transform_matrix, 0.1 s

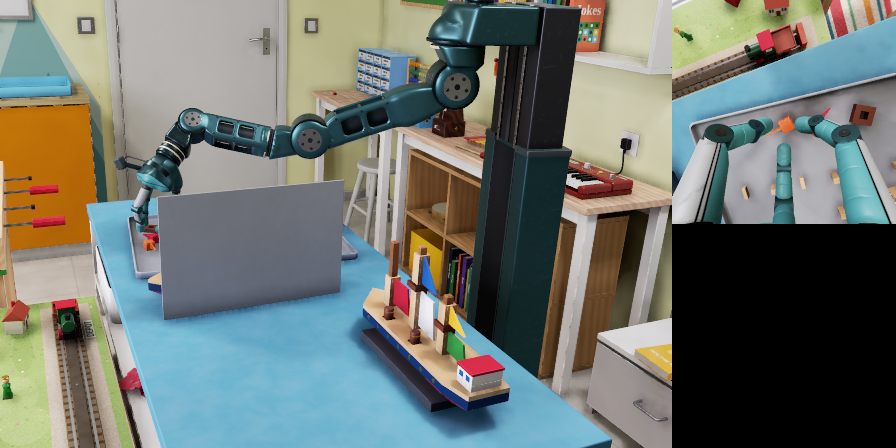R 761 -31 65, 27 1 -96, -60 -78 -18, 32, tips 0 -24 153, 21 12 153, -21 12 152. Base. Camera 690 1544 624, -21 -92 -34, -98 21 3
matrix: 0.754 -0.598 0.274 0.761 -0.623 -0.782 0.007 -0.031 0.210 -0.176 -0.962 0.065; gripper: 0.032; thumb: 0.000 -0.024 0.153; index: 0.021 0.012 0.153; middle: -0.021 0.012 0.152
base: 0.000 0.000 0.000

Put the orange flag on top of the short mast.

matrix: 0.754 -0.598 0.273 0.761 -0.623 -0.782 0.007 -0.031 0.209 -0.176 -0.962 0.060; index: 0.020 0.012 0.153; middle: -0.022 0.012 0.152
